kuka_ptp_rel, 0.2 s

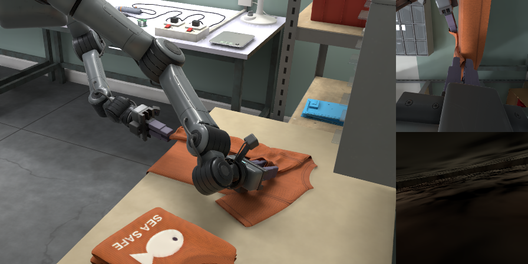R joints 55 13 105 66 21 -105 44, 507 -595 777, 87 39 -31, -40 91 0, 23. L joints 23 -5 -97 71 35 -3 -69, 325 -319 755, 53 -85 -5, 9 12 -99, 9. Torso joints 341. Base. Camera 25 -1396 1366, 30 83 -47, 95 -32 4

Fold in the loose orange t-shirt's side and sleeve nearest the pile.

R: PTP_REL {A1 -0.18, A2 0.15, A3 -0.06, A4 0.23, A5 0.02, A6 -0.45, A7 0.00}
L: PTP_REL {A1 -0.10, A2 -0.07, A3 -0.03, A4 -0.19, A5 0.05, A6 0.14, A7 0.00}
L: GRIP(16.8)
